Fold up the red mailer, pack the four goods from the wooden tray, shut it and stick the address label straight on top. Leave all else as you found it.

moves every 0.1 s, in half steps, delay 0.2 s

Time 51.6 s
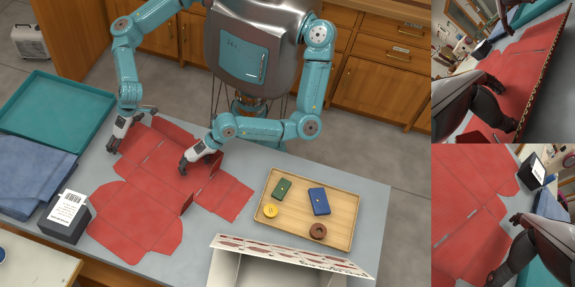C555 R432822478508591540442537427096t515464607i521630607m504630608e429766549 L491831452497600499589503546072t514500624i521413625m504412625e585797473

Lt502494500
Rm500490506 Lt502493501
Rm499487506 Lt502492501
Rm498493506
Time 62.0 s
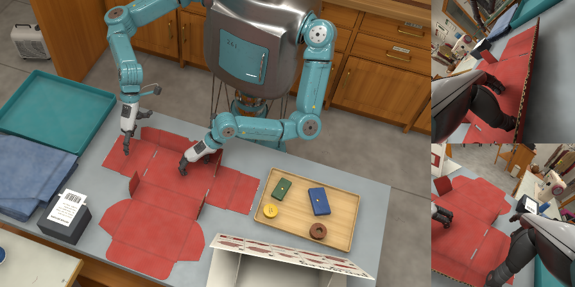C555 R445804466523597508456518412096t515464606i521630607m505540564e424759554 L492831452498600499589502546070t516496624i521412625m504411625e585797473

hold
R498510524494472509500t500503503i500497503m500499518 L500522498t501486500
R498516551488446518500t500508507i500491507m499527554 Lt501486500
R497518565485436519500t500512509i500487510m499550558 Lt500486500
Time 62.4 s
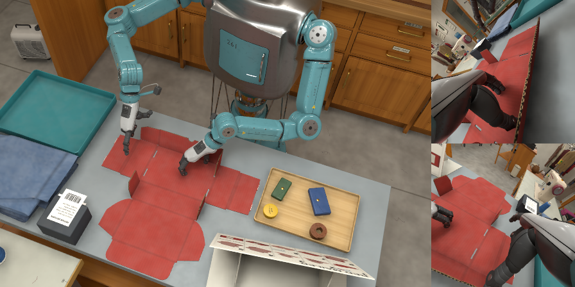C555 R445805468520598509463516409096t515464607i521630607m505539567e423760556 L492831452498600500589502546070t516496625i521412625m504411625e585797473

R499518564485434519500i500487509
R499518564487434520500i500488508
R499520564487434520500i500489507e482486574
R497520565487434520500t500495498i500490506 Lt500485500
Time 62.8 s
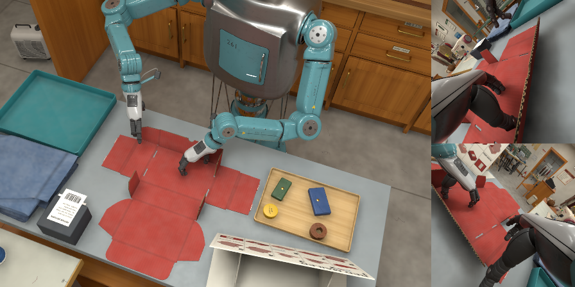C555 R444808482501600503508503400096t515475615i521615618m504586625e418760573 L492831452498600500589502546070t516496625i521412625m504411625e585797473

R497518565485436521500t500488490i500489505
R497520565485436521500i500488503
R495524563487436520500i500490501
R493538546490446516500i500491500 Lt500485500
